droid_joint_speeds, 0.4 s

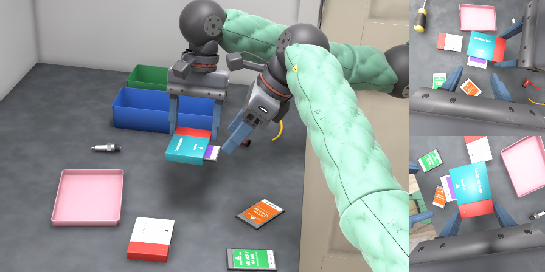R joints 32 4 -34 89 35 -104 126, 774 75 934, -2 26 -97, 100 9 0, 70. L joints 33 37 -55 120 21 -92 64, 687 127 969, 50 4 -87, 8 -100 0, 63. Torso joints 871. Camera 491 1126 1570, 21 -83 -51, -96 -27 4

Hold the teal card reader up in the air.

[0.00, -0.01, 0.00, -0.01, 0.00, 0.00, 0.00, 0.46, 0.00, 0.00, 0.00, 0.00, 0.00, 0.00, 0.00, 0.43, 0.000]
